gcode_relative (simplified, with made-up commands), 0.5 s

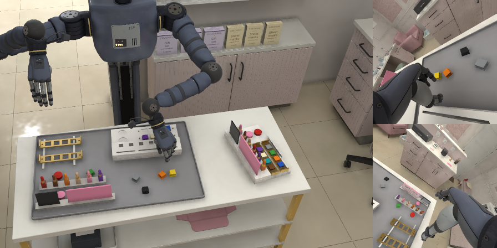R 502 -325 409, 0 0 -100, 100 0 0, 96, tips 15 -12 123, 21 106 124, 4 106 125, -13 107 122, -28 104 102. L 587 83 67, -2 6 -100, -94 -35 0, 23, tips 15 -21 124, 15 -74 125, 7 -43 74, -10 -40 66, -21 -39 60. Base. Camera 1764 -155 1468, -68 19 -71, 22 97 5

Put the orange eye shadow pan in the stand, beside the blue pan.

T2 G91 G1 X49.8 Y-14.0 Z-25.4 A-3.1 B-0.1 C6.2 S22.8
